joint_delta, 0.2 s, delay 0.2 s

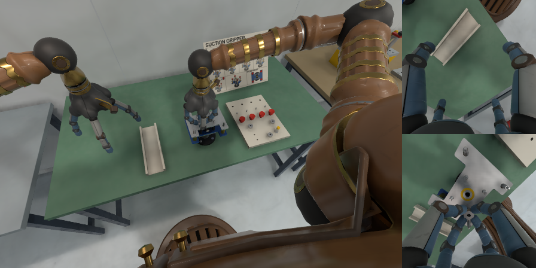R joints 52 98 -102 128 88 -75 -93, 534 -188 176, 0 0 -100, -98 20 0, 19, tips 0 -20 177, 19 0 177, 0 19 177, -19 -1 177. L joints 48 89 -87 118 -90 92 -112, 593 168 244, 0 0 -100, -100 6 0, 195, tips 0 110 179, 110 0 179, 0 -110 179, -109 0 179. Torso joints 356. Camera 104 -25 768, 52 -20 -83, -35 -94 0

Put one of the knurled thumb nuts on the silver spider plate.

R497493492498490502502485t501517490i475501484m498476485r526499483 Lt500499500i499500500m500501500r500500500
